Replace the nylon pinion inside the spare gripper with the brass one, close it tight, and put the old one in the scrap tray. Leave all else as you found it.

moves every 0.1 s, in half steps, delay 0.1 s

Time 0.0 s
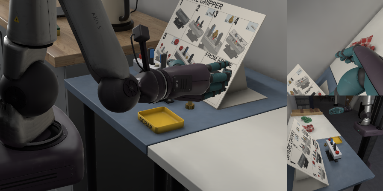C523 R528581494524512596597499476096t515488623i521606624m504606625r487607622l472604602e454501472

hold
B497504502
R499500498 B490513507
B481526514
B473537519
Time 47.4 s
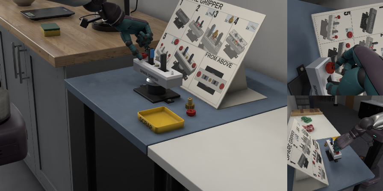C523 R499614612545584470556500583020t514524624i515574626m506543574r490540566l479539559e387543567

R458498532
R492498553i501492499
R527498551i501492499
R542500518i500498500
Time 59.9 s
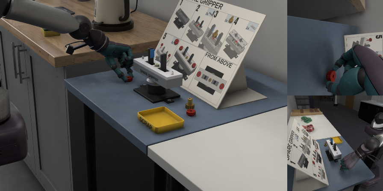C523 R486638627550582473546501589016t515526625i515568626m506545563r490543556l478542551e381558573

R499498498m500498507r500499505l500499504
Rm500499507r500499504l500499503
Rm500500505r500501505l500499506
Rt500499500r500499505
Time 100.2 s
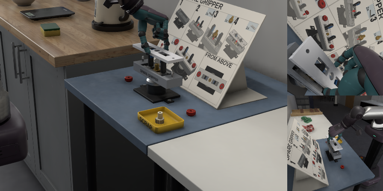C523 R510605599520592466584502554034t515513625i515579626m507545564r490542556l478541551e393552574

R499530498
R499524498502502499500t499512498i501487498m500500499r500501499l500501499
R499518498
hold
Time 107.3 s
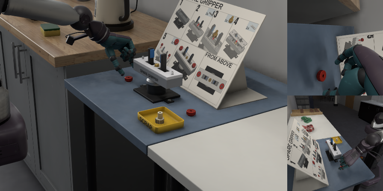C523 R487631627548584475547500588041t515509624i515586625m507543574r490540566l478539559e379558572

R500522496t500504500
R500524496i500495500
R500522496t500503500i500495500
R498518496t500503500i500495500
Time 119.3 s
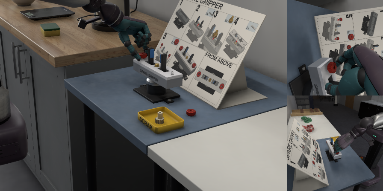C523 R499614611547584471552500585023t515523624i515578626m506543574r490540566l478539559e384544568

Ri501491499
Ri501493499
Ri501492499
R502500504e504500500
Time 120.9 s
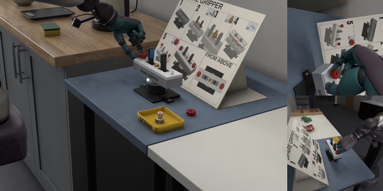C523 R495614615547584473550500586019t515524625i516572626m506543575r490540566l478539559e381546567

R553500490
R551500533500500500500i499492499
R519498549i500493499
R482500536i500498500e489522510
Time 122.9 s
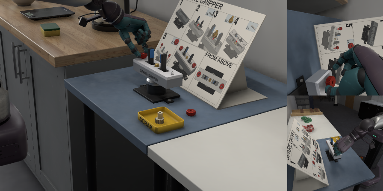C523 R497614621548584474549500587023t514519624i515571625m506543574r490540566l478539559e386548570

R482498444e487454469
R518498458t500501500
R539500466t499499500
R546500462
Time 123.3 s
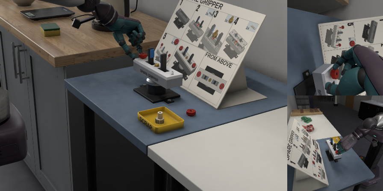C523 R495614615548584475547500588019t516524624i516572625m506543574r490540566l478539559e383542566

R552500493
R551500533500500500500i500492499
R518500547i500493499
R481500534i500498500
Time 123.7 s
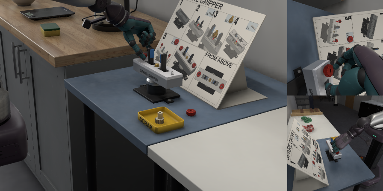C523 R503614616548584474548500588019t515523624i515571625m506543574r490540566l478539559e390542567

R458498529i500501500
R452496530i500501500
R450498498t503504500e460496486
R452498456500498500500t503506499e463460465
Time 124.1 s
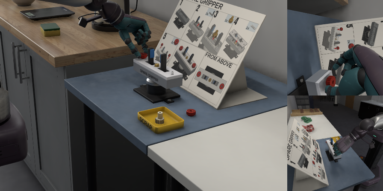C523 R497614621548584474547500588023t514519625i515571625m506543574r490540566l478539559e387547570

R482498444e489452468
R518498458t500501500e520468486
R539500466t499499500
R544500457
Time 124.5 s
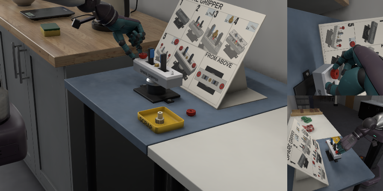C523 R494614615548584475546500589019t516524624i516572625m506543574r490540566l478539559e384541565

R534500455
Ri500491499
Ri500489499
Ri501490499
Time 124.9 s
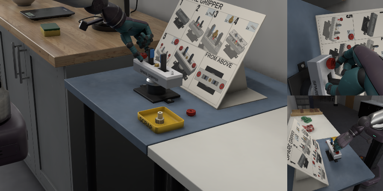C523 R500614610548584475547500588021t515523624i515574625m506543574r490540566l478539559e389537564

hold
R498500496i501492500
hold
hold
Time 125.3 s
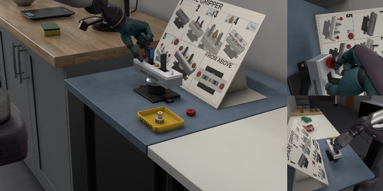C523 R500614609548584475547500588019t515523624i514571626m506543574r490540566l478539559e389537564

R496500497
Ri501495499
hold
R503500510
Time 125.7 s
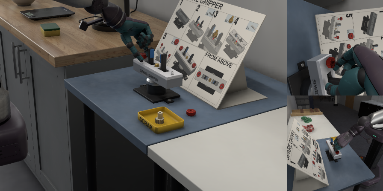C523 R500614609548584475547500588018t515523624i514569626m506543574r490540566l478539559e389537564

R521500543500500500500i502497499
R528500567
R504500558500500500500i501501499
R474498535i499503500
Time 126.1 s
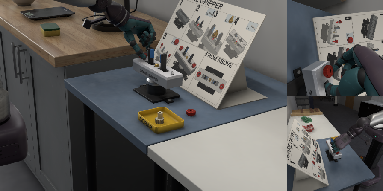C523 R503614616548584474547500588017t515523624i516566625m506543574r490540566l478539559e391541567

R456498528i499504501
R450498526t502502500i499504501
R448498489t503505500e458490482
R457498452t502506500
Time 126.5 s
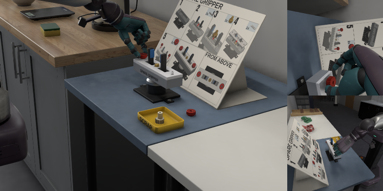C523 R497614621548584475547500588021t514520624i515570625m506543575r490540566l478539559e386546569

R489498445t501502500
R523498460
R541500465t500499500
R549500468500500500500
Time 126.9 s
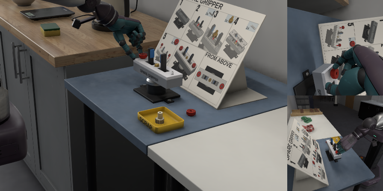C523 R495614615548584475546500589019t515524624i516573625m506543575r490540566l478539559e384541566

R556500502500500500500i499495500
R545500538i500491499
R509498547500498500500
R474500533i500499500
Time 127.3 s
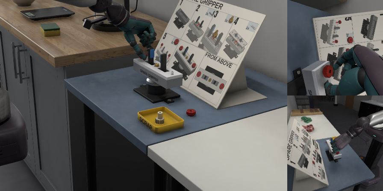C523 R503614616548584475546500589019t515523624i515571625m506543574r490540566l478539559e391541567

R457498530
R450498526
R450498489e457490481
R456498450500498500500t502506499
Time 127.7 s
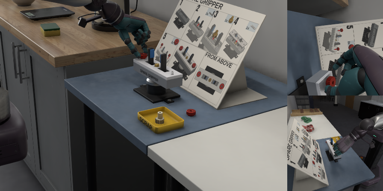C523 R497614621548584475546500589022t515520625i515571626m506543574r490540566l478539559e387545569

R491498444
R524498462t500501500
R543500466
R549500468t499499500
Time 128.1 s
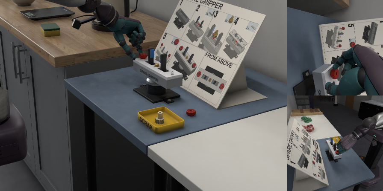C523 R495614615549584476544500590019t516524624i516573626m506543574r490540566l478539559e385539565

R554500501
R543500539500500500500i500491499
R507500548
R474500533i500499499
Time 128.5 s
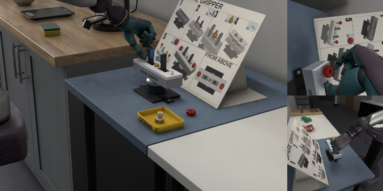C523 R503614616548584476545500589019t515523624i515570625m506543574r490540566l478539559e392540567

R456498528i500501500e464520504
R451496523t503502500
R449496487t503504500
R459498451500498500500t503506500
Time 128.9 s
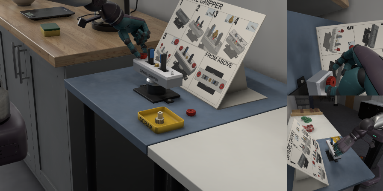C523 R497614621549584476544500590022t515520624i515571625m506543574r490540566l478539559e388544568

R494498445t501502500
R526498461t499500500
R542500467t499499500
R549500468
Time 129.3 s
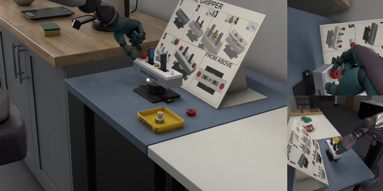C523 R495614615549584477543500590020t515523624i516573626m506543574r490540566l478539559e385538564

R555500503i499495500
R543500539500500500500i500491499e536536534
R507500548i500494499
R474500533i500499500
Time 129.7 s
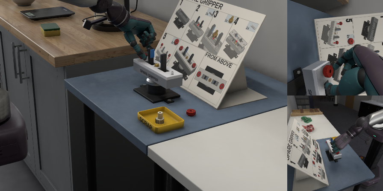C523 R502614615549584476544500590019t515523624i515571626m506543574r490540566l478539559e392539566

R456498528
R451496523i500501500
R449498487
R458498449t502506499
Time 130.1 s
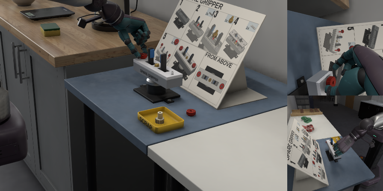C523 R497614621549584477543500590022t514520625i515571625m506543574r490540566l478539559e388543568

R492498446t501502500
R526498463
R544500468500498500500t500499500e548468490
R545500456i499499500e549462483
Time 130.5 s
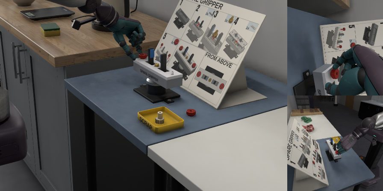C523 R495614615549584477542500591020t515523624i516573625m506543574r490540566l478539559e386538564

R532500456e534468483
Ri500490499e516484492
Ri501489499
Ri501492499
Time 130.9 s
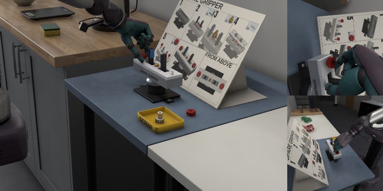C523 R500614609549584477542499591021t515523624i514574626m506543574r490540566l478539559e392533562

Ri501492499
hold
Ri501493499
hold
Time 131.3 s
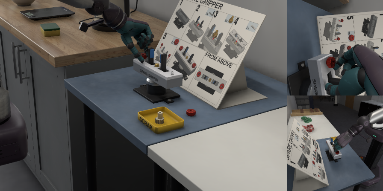C523 R500614609550584477543499590019t515523624i514571625m506543574r490540566l478539559e392533562

hold
hold
R500500504
R515500540498500501500
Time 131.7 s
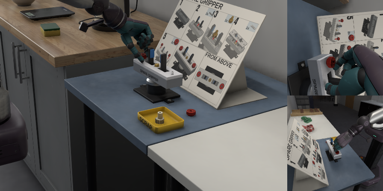C523 R500614609550584477543499590019t515523624i514570625m506543574r490540566l478539559e392533562

R527500569e515566549
R507502565i501498500e499558540
R478500537i500502501e479532517
R457498525i500504501e461524508
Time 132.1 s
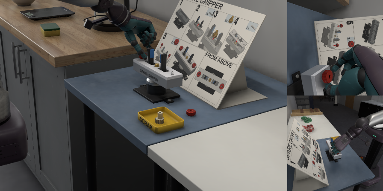C523 R503615618549584476543501590018t515521624i516566625m506543574r490540566l478539559e393540567

R450496529i499504500e458524505
R448498498t502505500e456502488
R456498455t502507500e462470467
R487498442t501503500i500501500e490460469
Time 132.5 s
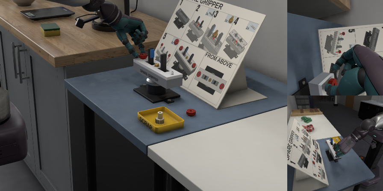C523 R495615621549584476543501591020t515522624i515570625m506543575r490540566l478539559e387543568

R520498459t500501500e521472488
R540500467t500499500e540478496
R548500466e545478496
R553500494i499497500e543506515
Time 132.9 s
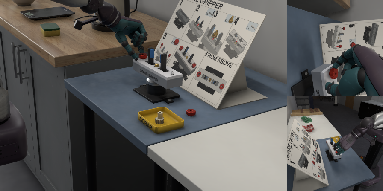C523 R496614615549584477542500591021t516524625i516575626m506543575r490540566l478539559e388537564

R549500536i499492500e535542536
R515500549e506548535
R477500535i500498500e477532518
R456498528i501500500
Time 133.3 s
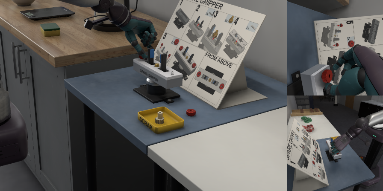C523 R503615618549584476543501590019t515522625i515570626m506543574r490540566l478539559e393540567

R451496528i500501500
R450496498
R454498456t503507499
R486498443
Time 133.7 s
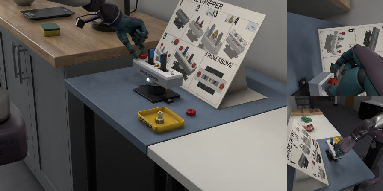C523 R495615620549584476543501591020t515522625i515571626m506543574r490540566l478539559e387543568

R520498459t500501500
R542500467t499499500
R548500466e548474493
R551500495i500496499e544502512
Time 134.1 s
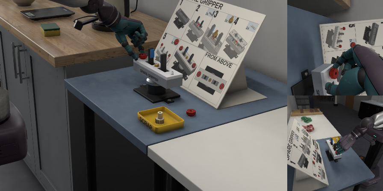C523 R497614614549584477542500591021t515523624i515576626m506543574r490540566l478539559e387538564

R547498537i500492499e536538534
R513498549i500494499
R479500535i500499500
R456498528
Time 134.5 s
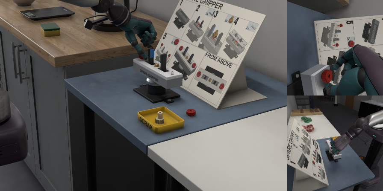C523 R503615618549584476543501590019t514522624i515570625m506543574r490540566l478539559e393540567

R451496528t502502500i500501500
R449498496t503504500
R453498454t504507500
R486498443t502504500
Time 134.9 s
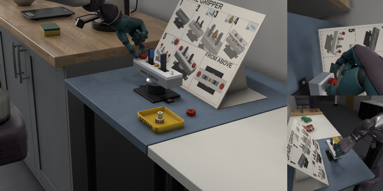C523 R495615620549584476543501591020t515522625i515571625m506543574r490540566l478539559e387543568

R520498459t500501500e523470487
R542500468t499499500e544474494
R549500468e548474494
R554498496i499496500e543506515
